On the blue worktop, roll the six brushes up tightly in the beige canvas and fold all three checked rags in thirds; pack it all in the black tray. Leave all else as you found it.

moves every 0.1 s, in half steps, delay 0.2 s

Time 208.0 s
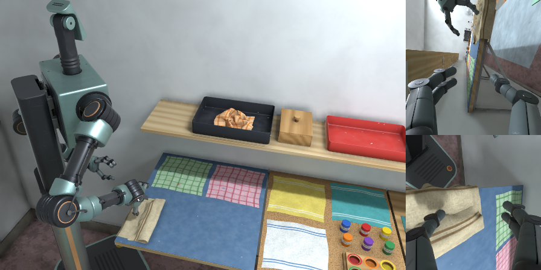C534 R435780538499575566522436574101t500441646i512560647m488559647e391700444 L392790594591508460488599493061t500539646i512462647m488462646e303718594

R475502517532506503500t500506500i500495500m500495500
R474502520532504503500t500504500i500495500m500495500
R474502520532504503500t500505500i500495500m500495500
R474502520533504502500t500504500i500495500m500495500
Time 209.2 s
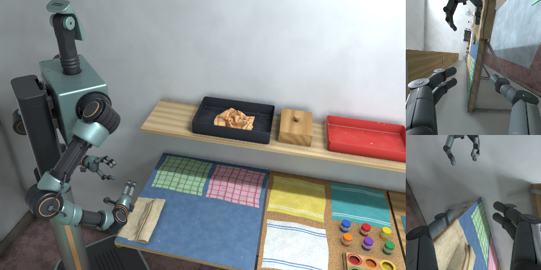C534 R421781548506522597529406519068t500458646i512543646m488542646e374709462 L392790594591508460488599492061t500539646i512462647m488462646e303718594

Rt500502500
Rt500503500i500497500m500497500
Rt500500499i500499500m500499500
Rt500499500 B500499494
Rt500499500m500501500 B500499484
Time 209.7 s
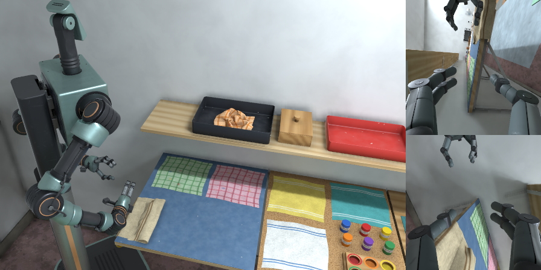C534 R421781549506520598529406517061t500461646i512539646m488538646e374710463 L392790594591508460488599492061t500539646i512462647m488462646e303718594

B500498472
B501497461
B501495452
B501495444
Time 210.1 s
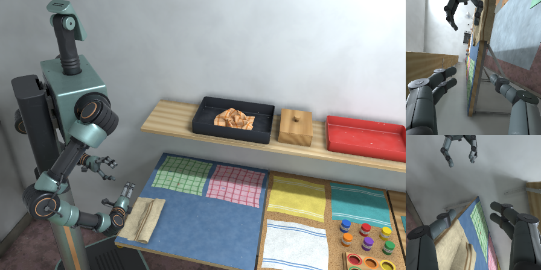C534 R421781545511520597530406515062t500460645i512539646m488539646e367710462 L395790592589508454487599493061t500539646i512462647m488462646e307718598

B501494437
B501494430
B500493425
B500493423
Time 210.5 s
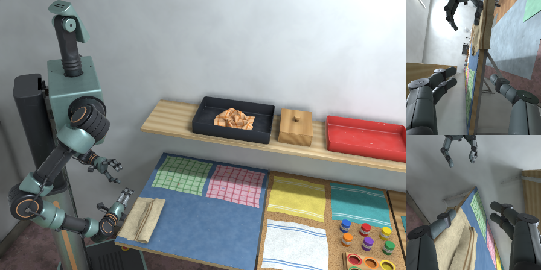C534 R421781534529520594533406510062t500460645i512539646m488539646e352710462 L403790585579508439486599496061t500539646i512462647m488462646e319718608

B501493421
B501493422
B501494427
B501494430
